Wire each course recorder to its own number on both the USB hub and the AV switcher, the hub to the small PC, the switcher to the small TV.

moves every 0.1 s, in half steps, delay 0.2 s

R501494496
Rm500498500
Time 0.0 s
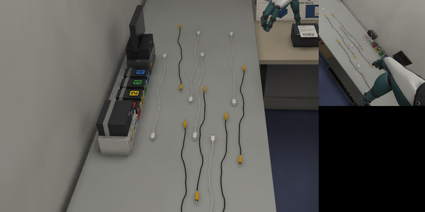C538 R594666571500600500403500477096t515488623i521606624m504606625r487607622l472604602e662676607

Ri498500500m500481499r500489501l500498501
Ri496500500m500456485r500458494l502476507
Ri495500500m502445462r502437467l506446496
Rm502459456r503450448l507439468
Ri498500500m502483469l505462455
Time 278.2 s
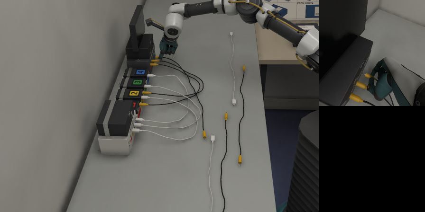C538 R480730632465592483512522597000t518537606i518555609m506546562r489544555l478542550e571661601

R498494499
hold
Rt502517489i504483487m500499501r500499500
R503496499t503520487i505480485
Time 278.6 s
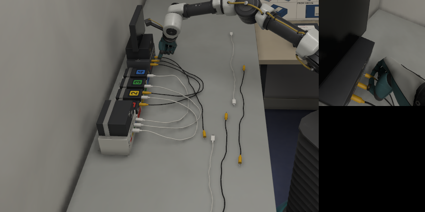C538 R479730632465592483512522597000t518537606i518555609m506546562r490544555l478542550e570661600

Rt503523484i505478482
Rt504525481i506476479
R503496499t505528477i507473475
R499496497
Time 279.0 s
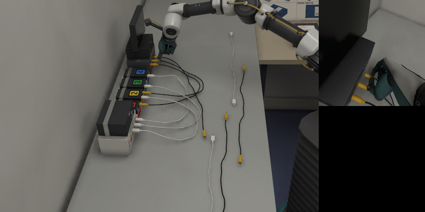C538 R479730633465592483512522597000t517537606i519556609m506545563r490543556l478542550e570661599

R494496498
R492496499
R494496498
R494494498
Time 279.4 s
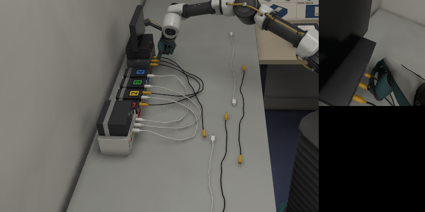C538 R478730632465592483512522597000t517538606i519556609m506545563r490543556l478542550e568662598

hold
R496494499
R495496496
hold
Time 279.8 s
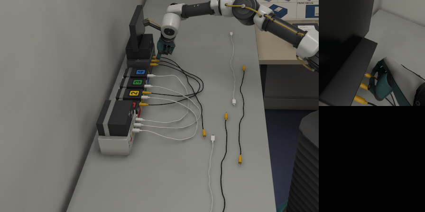C538 R477730632465592483512522597000t517538606i518556609m506545563r490543556l478542550e567662597

R496496499
hold
R496494499
hold
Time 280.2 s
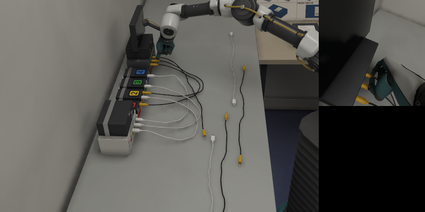C538 R476730632465592483512522597000t517538605i518557609m506545563r490543556l478542550e567662597

R494496498499498502500
hold
Rt506526479
hold
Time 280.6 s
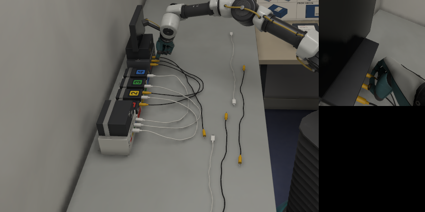C538 R476730632465592483512523597000t517538605i518557609m506545563r490543556l478542550e566662597

hold
hold
R494496498
R492496498
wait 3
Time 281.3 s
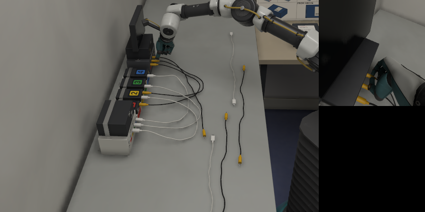C538 R476730632465592483512523597000t516538605i518557609m506545563r490543556l478542550e566663596

hold
R492496498
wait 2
R501496498
Rt504521485i505477483
R501496496t501508495i502491495
R504494495t500499500i500501500
Rt500497500i499503500
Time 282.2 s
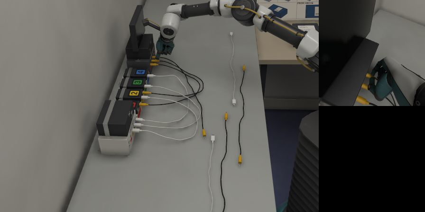C538 R476730633464592483512523597000t516538606i519556609m506545563r490543556l478542550e567662597

R506496496t500495500i499505500
R508496496t501494500i499506499m500499505r500498504l500500503
Rt501496501m500498507r500499504l500499504
R509492497i500501499m500498507r500498507l501497506
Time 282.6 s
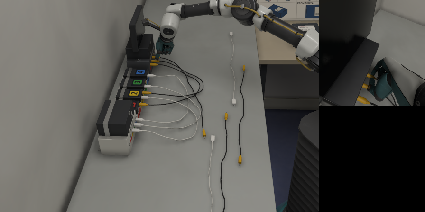C538 R476730632464592483511523597003t516534605i518560609m506545563r490543556l478542550e567662597

R509490497t500500501m500500506l501499503
R509484497m500501504r500500503l501498504
R511474497i500499500m500501503r500500502
R522456497r500500502l501499503
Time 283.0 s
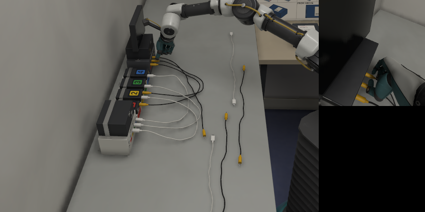C538 R477729632464592483511523597006t517532607i518563608m507543572r490541563l478540556e568661598

R531448495r500500502l500500502
R527460496r500500502
hold
R505496497
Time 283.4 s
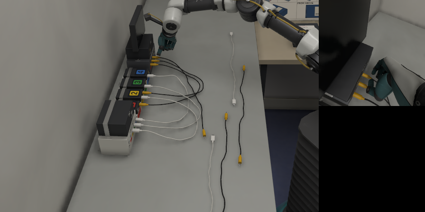C538 R480721632464592483511523597006t517532607i518562608m507543574r490541565l479539559e574658602

hold
hold
R517492474503494490500t500499500i500501500
R530490447506486481500
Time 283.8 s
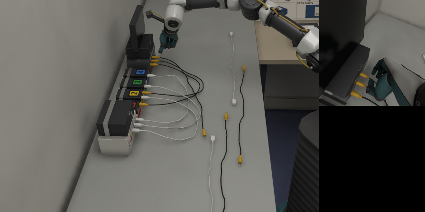C538 R481721631464592483511523597006t517532607i518562608m507543574r490541566l478539560e574658602

R540492414509476471500
R546500397512468470500
R548506389515460473500
R549508388516456476500
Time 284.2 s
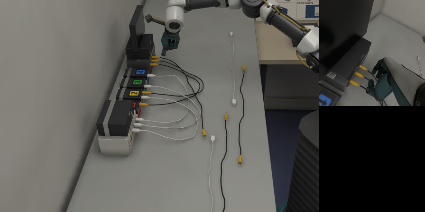C538 R486720620479596484503517598007t517531607i518563608m507543574r490541566l478539560e575653601

R549510388517452480500
R548510385518450485500
R548512385516446490500
R548512385512444495500
